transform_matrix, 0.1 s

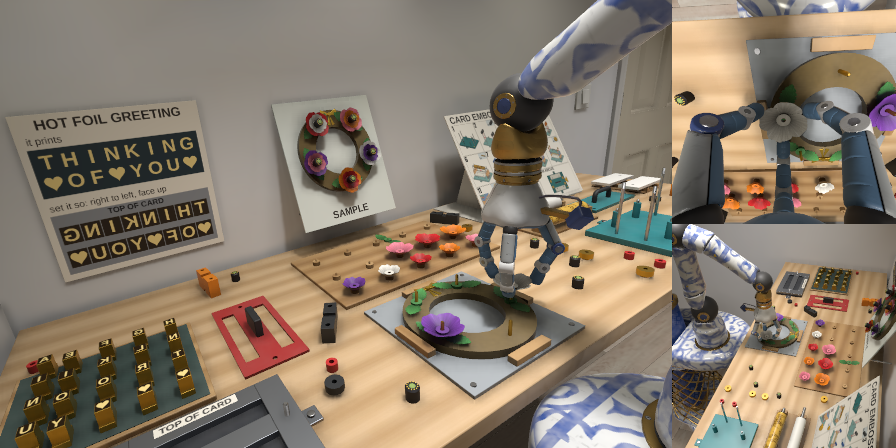R 328 -5 61, -1 -1 -100, 54 84 -1, 51, tips 0 -34 147, 29 16 147, -29 16 147. Base. Camera 6 460 344, 83 -45 -32, -50 -86 -9
matrix: -0.844 0.536 -0.013 0.328 0.536 0.844 -0.006 -0.005 0.008 -0.012 -1.000 0.061; gripper: 0.051; thumb: 0.000 -0.034 0.147; index: 0.029 0.016 0.147; middle: -0.029 0.016 0.147
base: 0.000 0.000 0.000

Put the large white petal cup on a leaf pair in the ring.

matrix: -0.844 0.536 -0.012 0.329 0.536 0.844 -0.005 -0.005 0.008 -0.011 -1.000 0.054; gripper: 0.036; thumb: 0.000 -0.033 0.146; index: 0.027 0.014 0.146; middle: -0.027 0.016 0.146
